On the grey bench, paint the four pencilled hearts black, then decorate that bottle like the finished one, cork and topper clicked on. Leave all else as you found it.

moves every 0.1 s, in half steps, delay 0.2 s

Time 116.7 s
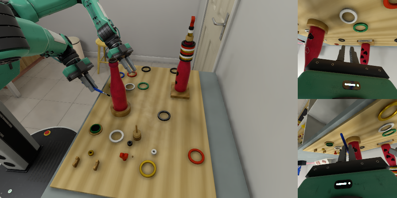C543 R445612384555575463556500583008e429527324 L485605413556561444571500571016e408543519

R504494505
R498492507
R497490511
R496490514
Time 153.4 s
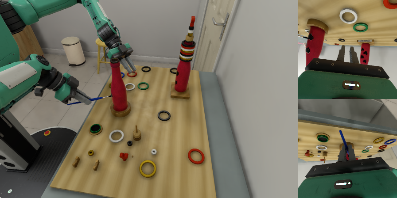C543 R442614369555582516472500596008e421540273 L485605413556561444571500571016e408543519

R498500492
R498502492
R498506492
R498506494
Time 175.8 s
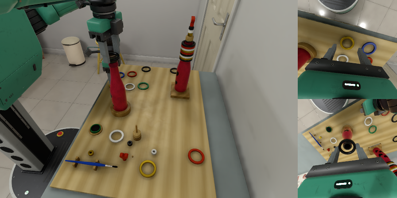C543 R472568373500600500538500593054e439504287 L459621418500600500508500600070e445532503

R498566499e518526503 L496538499
R498564499e516526504 L495530497
R498558499e516526504 L495518497
R498544499e513524502 L498506499
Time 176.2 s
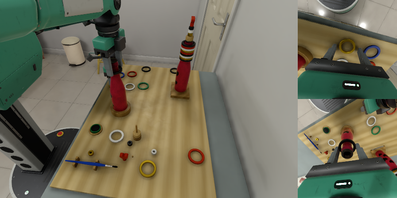C543 R472583373500600500538500593054e443510287 L459630418500600500508500600070e447536501

R498528499e509514503
R498512499
hold
hold
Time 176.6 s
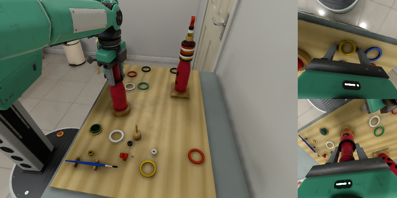C543 R472590373500600500538500593054e445513287 L459631418500600500508500600070e448537501

L499500498500500500460
L499500498500500500460
L498498499500500500460
L498498499500500500490
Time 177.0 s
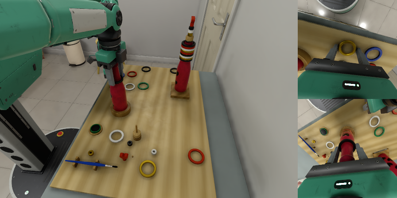C543 R472590373500600500538500593054e445513287 L459631418500600500508500600054e448537501

R498498499500500500517 L498498499500500500490
L498498499500500500490
hold
hold
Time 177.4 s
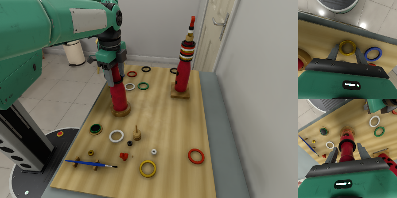C543 R472590373500600500538500593071e445513287 L459631418500600500508500600054e448537501

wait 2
R499496498 L499496498
R498480499 L499480498500498500500
R498458499 L498458499500496500500
R498430499 L495432497502494499500
R495408497 L494414493502492499500e482454503
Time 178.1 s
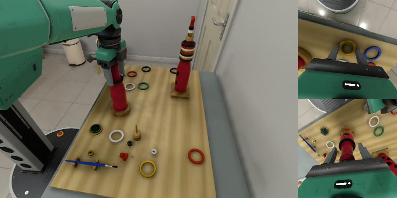C543 R472586373500600500538500593071e444511287 L459627418500600500507500600054e446535502

R495396497e475460501 L494400487500492500500e480446502
R497394497e476460503 L494396485500490500500e479450500
R498396492e478464502 L492398481500490500500e484452494
R497400484e476468497 L496398478500490500500e486452489
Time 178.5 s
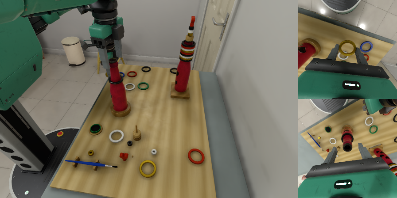C543 R472565373500600500538500593071e439503287 L458607416500600500501500600054e442524503

R495420470e476476484 L498400471500490500500e490452482
R493442454e476488470 L500400465500490500500e494452475
R491474436e477502451 L502404458500492500500e500452465
R487504420e476514434 L507408452500492500500e503454455
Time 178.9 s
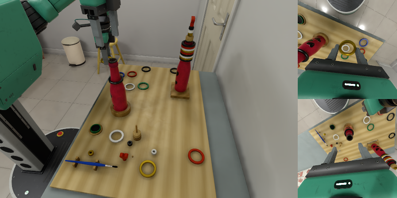C543 R472548367500600500538500593071e433497283 L457585410500600500493500600054e439514500

R482530411e475526422 L513416440500490500500
R479546410e472534419 L519428430500490500500
R475554409e470538419 L528444419502490499500
R472556412e466540420 L535462414500490500500
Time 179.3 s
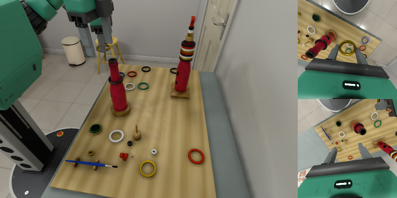C543 R469553350501600500538500593071e427502267 L460567398500600500486500599054e441504488

R467554416e461540424 L539482413500490500500
R463552417e455542426 L539500420500492500500
R456546417e449544428 L533508436499494498500
R451538414e441546428 L522508456499494498500
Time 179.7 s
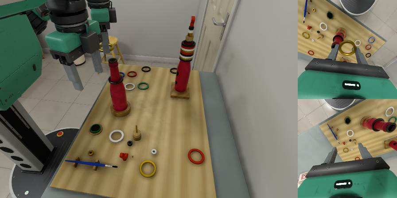C543 R463563334500600500538500593071e420508254 L467563382499600501480499598054e445500474

R444526419e431542431 L510504478
R442516425e430538440
R452506443
R463500461
